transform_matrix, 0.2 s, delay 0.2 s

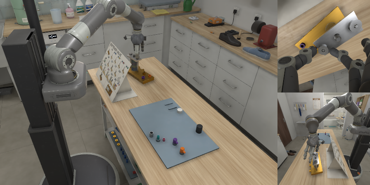R 530 535 181, 1 1 -100, 27 96 1, 31, tips 0 -29 176, 30 98 174, 0 25 178, -30 98 174. Base. Camera 268 -1061 936, 14 81 -57, 99 -17 0
matrix: -0.964 0.266 0.005 0.530 0.266 0.964 0.008 0.535 -0.003 0.009 -1.000 0.181; gripper: 0.031; thumb: 0.000 -0.029 0.176; index: 0.030 0.098 0.174; middle: 0.000 0.025 0.178; ring: -0.030 0.098 0.174
base: 0.000 0.000 0.000

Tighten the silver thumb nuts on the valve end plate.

matrix: -0.955 0.297 -0.001 0.531 0.297 0.955 0.005 0.534 0.003 0.004 -1.000 0.176; gripper: 0.023; thumb: 0.000 -0.025 0.176; index: 0.030 0.125 0.157; middle: 0.000 0.021 0.178; ring: -0.030 0.125 0.157
